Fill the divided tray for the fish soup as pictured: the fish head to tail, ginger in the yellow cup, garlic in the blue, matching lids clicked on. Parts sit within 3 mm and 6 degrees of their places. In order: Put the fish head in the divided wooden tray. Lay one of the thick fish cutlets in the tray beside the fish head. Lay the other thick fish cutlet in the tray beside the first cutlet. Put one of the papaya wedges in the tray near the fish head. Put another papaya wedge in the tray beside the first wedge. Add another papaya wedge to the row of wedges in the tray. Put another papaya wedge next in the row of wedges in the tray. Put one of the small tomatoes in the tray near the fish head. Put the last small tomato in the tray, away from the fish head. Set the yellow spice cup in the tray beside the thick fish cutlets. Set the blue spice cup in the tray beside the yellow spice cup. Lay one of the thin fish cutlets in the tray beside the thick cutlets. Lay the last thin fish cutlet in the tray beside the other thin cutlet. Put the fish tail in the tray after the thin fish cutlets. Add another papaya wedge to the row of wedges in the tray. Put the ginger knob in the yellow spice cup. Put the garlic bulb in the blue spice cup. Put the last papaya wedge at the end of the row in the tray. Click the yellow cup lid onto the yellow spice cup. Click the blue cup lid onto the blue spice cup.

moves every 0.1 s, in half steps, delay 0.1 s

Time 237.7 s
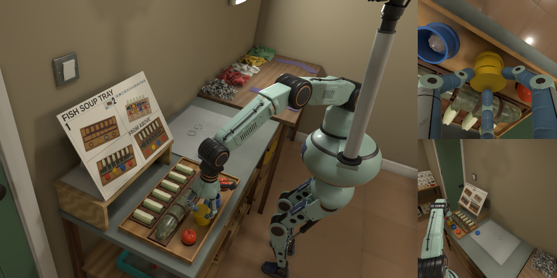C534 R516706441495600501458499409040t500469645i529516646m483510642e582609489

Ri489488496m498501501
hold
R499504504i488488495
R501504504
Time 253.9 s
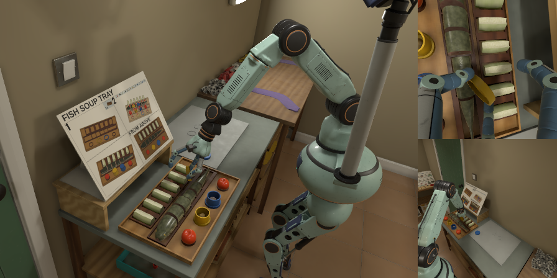C534 R498694476460587472447502585075t500469647i550529647m460526648e573570506

R502502542494486513500
R500502542494486513500
R501500540494486513500
R501500540494486513500
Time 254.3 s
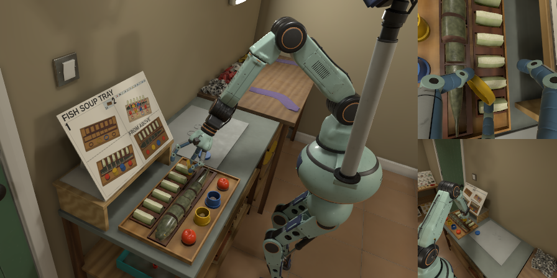C534 R498694485454581464439500579075t500469647i550529647m460526648e573570514

R502502542494486513500
R503502540494486513500
R501500540494486513500
R500500542494486513500
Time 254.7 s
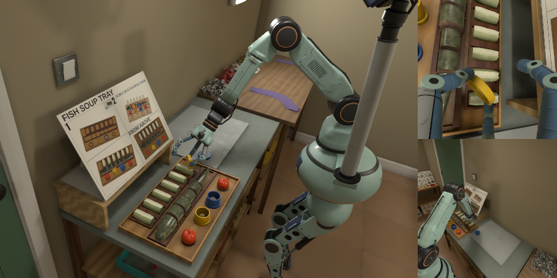C534 R498694494451575456431497572075t500469647i550529647m460526648e572572522

R502502542495486511500
R502502542495486511500
R500500542494486513500
R500500542494486513500
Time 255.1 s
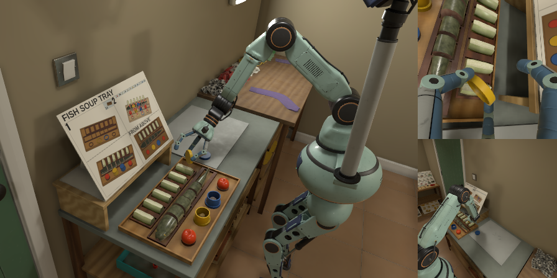C534 R498694503449569448424493565075t500469647i550529647m460526648e571575530

R502502542494486513500
R503502540494488513500
R500502542494488513500
R500500542494486513500
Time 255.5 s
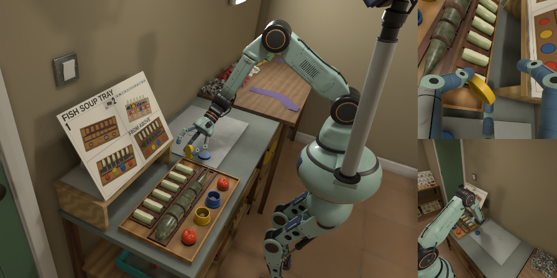C534 R499694512449561440419488557075t500469647i550529647m460526648e570579538

R500502542492486512500
R500502542492486512500
R500502542494486513500
R500500542494486513500
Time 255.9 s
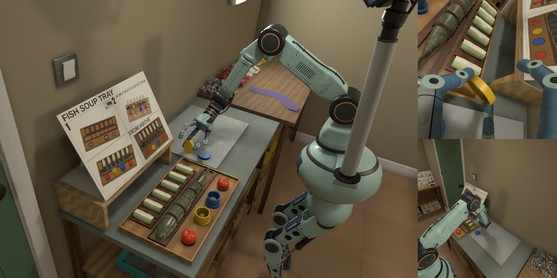C534 R499694521450553432414483549075t500469647i550529647m460526648e570585547

R501500540494486513500
R501502540494488513500
R500502542494488513500
R500502542494486513500
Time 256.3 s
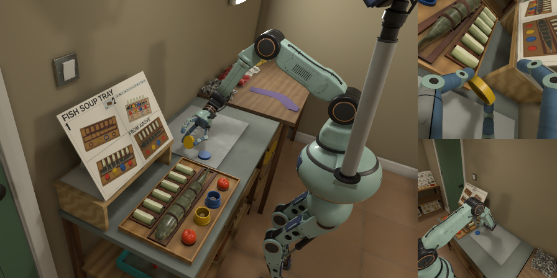C534 R499694530453546424412476541075t500469647i550529647m460526648e570592555

R502502542494486513500
R500502542494486513500
R501502540494486513500
R500502542494488513500
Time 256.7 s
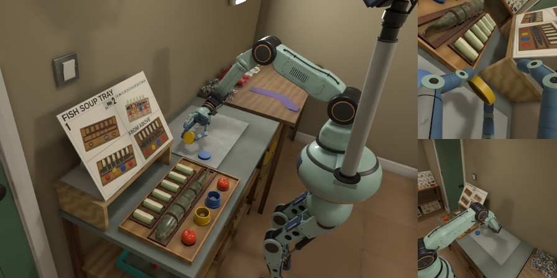C534 R500694539457538418410469532075t500469647i550529647m460526648e570601561

R498502541494488513500
R500504542494486513500
R501504540494486513500
R500504542494488513500
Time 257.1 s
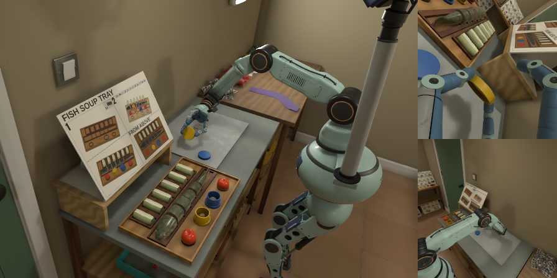C534 R500694548463531412411462524075t500469647i550529647m460526648e570612567

R499506539494488513500
R500504529495492509500
hold
hold
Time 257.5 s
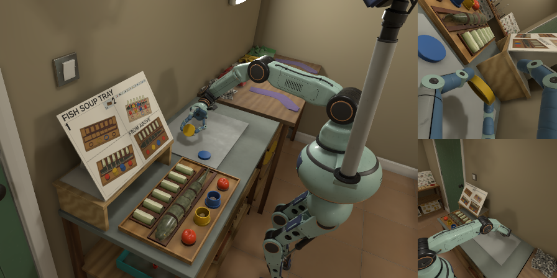C534 R500695556469524408412455518075t500469647i550529647m460526648e572625571

R501502498500500500500
hold
hold
R498506508499496504500
